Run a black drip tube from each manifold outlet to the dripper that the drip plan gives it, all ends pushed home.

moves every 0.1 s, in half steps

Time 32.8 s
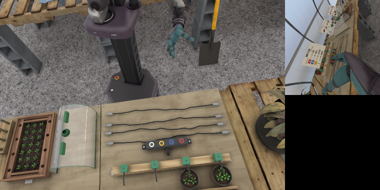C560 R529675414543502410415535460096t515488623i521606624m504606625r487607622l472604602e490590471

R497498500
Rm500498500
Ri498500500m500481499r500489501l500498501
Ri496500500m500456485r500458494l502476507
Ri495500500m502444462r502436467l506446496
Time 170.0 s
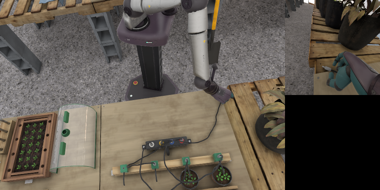C560 R582734373515594529589500454013t517528607i517567608m506543574r490540566l479539560e534610409

hold
R498500501
hold
hold
R506506501502498506500
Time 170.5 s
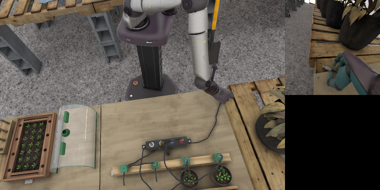C560 R582734373515595529589500454013t517528607i517567608m506543574r490540566l479539560e534610409

R513514500502496512500
R516522500503496516500
R515528503501496514500t500505500i500495500
R511530507
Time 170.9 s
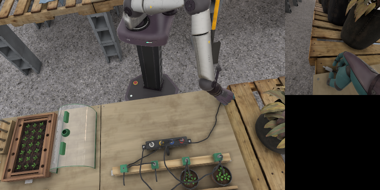C560 R585738373507595531590507457010t517530607i517564608m506543574r490540566l479539560e536613410

R505532509499498506500i501495500
R502522509i501494500
Rt500501500i501494500
R498504504t500501500i500494500
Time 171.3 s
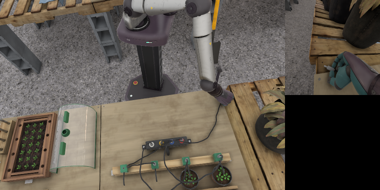C560 R585741373506595531590508457003t517533606i519559608m506543574r490540566l479539560e538616410

Rt500502500i500494499
Rt500503500i500500499
Rt500499500i500499499
Rt500501499i501496498m500500499r500500499l500500499
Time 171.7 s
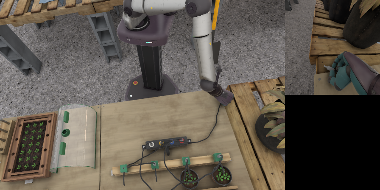C560 R585741373506595530590508457001t518534605i518557608m506543574r490540566l479539560e538616410

Rt500503499i501493497m500500497r500500497l501500497
Rt500505499i501493497
Rm500500497r500500497
R498498504t501507497i502492495m500500497r500500497l501500497
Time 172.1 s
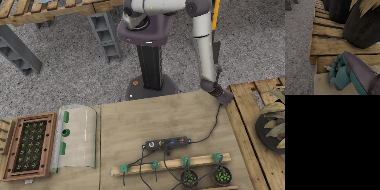C560 R585741373506595530590508457000t518534606i519556608m506543571r490540563l479539557e538616410

R498480504t501512494i503487492m500500497
R497456503497500500500t502516490i504483488m500500497r500500497
R494424502493498501500t502515492i503484490m500500497r500500497l500500498
R488400502488496502500t501512494i502487493m500500497l500500498
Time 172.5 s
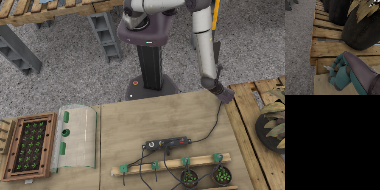C560 R585735373505596529590508457000t518534606i519555608m507544567r490540559l479539554e537612412

R482380499481494502500t501508496i502490495m500500497r500501497l500500498
R473366499477492503500t501510495m500500497l500501498
R466358496474492503500t501512493i500488492
R459356494474492503500t502513492i502487491m500501498r499501499
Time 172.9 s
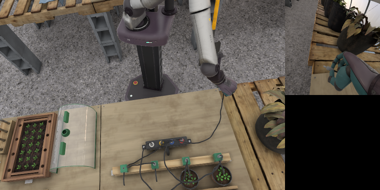C560 R581714372503599517592504460000t517534606i521555609m507544564r491541557l479540551e533595420

R452358492473492504500t502515491i502485489l500501500
R447360492473492504500t502517490i501484488m500501499r499502499
R442362488473492504500t503518489i504482487
R436366488473492504500i504482487l500501499
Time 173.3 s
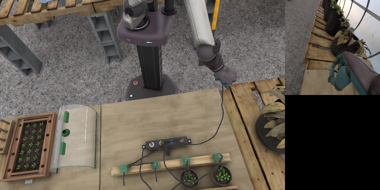C560 R574695370501600504593501463000t517534606i519555609m507545563r490542556l478541551e523579431

R428370484473492504500
R422376480473492504500
R414382477474492503500
R407388475474492503500
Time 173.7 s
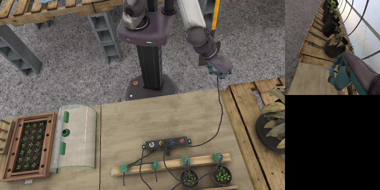C560 R563676367499599489594497467001t518534607i519555609m507545563r490543556l478542551e510568441

R399398474474492503500
R391406470473492504500
R383418466473492504500t503517490i504484489
R378428460473492504500t502513493i503488492m500501499r500501499
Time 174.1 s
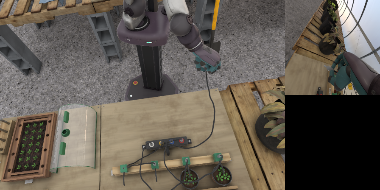C560 R547660361499597474596494472001t518534607i519555609m507545563r490543556l478542551e496561448

R372438457473492504500t501509495i502491495
R371446455473490504500
R367452453473492504500
R367458451473492504500m500499501
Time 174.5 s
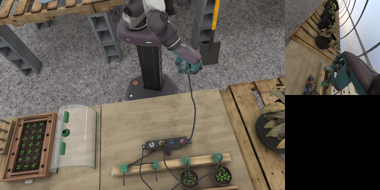C560 R524650353498591459597492478001t518534607i520555609m507546562r490543555l478542550e486558451

R368464448473492504500
R367470443473492504500
R368476439471492503500e511506466
R367480435471492503500
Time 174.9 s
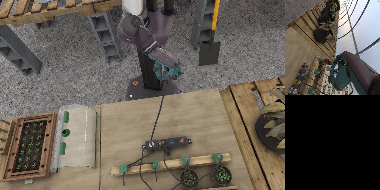C560 R504645343499584446598491484001t518534607i520555609m507545563r490543555l478542550e483558449

R369482431471492503500
R371486427473492504500
R373492423471492503500
R376496420471492503500
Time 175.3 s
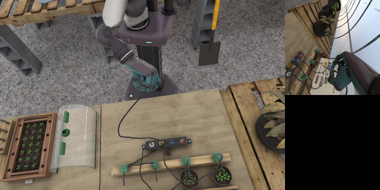C560 R484643331500575434599491490001t518534607i520555609m507545563r490543555l478542550e486561437

R378504416471492503500
R381510411471492503500
R389520404471492503500t502510494i501490494
R397530401471492503500t502509495i501491495
